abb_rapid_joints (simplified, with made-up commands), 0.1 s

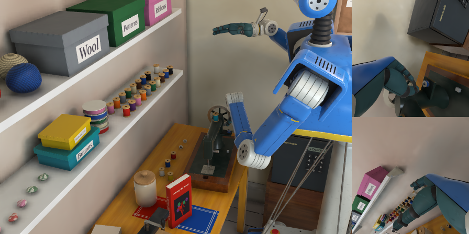R joints -15 52 37 144 89 -40 91, 420 -245 1279, 32 94 7, 94 -31 -12, 96, tips 15 -12 123, 21 106 124, 4 106 125. L joints 27 2 -58 97 32 -62 -50, 385 -218 844, 43 -16 -89, 34 94 0, 10, tips 16 -29 125, 15 -65 126, 6 -44 75. Torso joints 664. Camera 141 1364 1761, 27 -83 -49, -96 -29 -3
T_ROB_R: MoveAbsJ [-15.1,52.3,37.2,144.0,88.9,-40.1,91.4], v10, fine, tool0;
T_ROB_R: g_MoveTo 96.0;
T_ROB_R: Set_thumb [15.0,-12.0,123.1];
T_ROB_R: Set_index [21.2,105.6,124.3];
T_ROB_R: Set_middle [4.0,106.3,125.3];
T_ROB_L: MoveAbsJ [26.6,2.3,-57.5,96.7,31.6,-61.8,-50.3], v10, fine, tool0;
T_ROB_L: g_MoveTo 9.9;
T_ROB_L: Set_thumb [15.7,-29.3,124.7];
T_ROB_L: Set_index [15.4,-64.5,125.5];
T_ROB_L: Set_middle [6.2,-43.9,74.6];
Set_torso [664.0];

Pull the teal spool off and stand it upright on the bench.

T_ROB_L: MoveAbsJ [26.7,2.5,-57.5,97.1,32.1,-62.2,-50.5], v20, fine, tool0;
T_ROB_L: g_MoveTo 12.2;
T_ROB_L: Set_thumb [15.6,-24.4,124.7];
T_ROB_L: Set_index [15.3,-69.4,125.5];
T_ROB_L: Set_middle [6.1,-43.9,74.7];
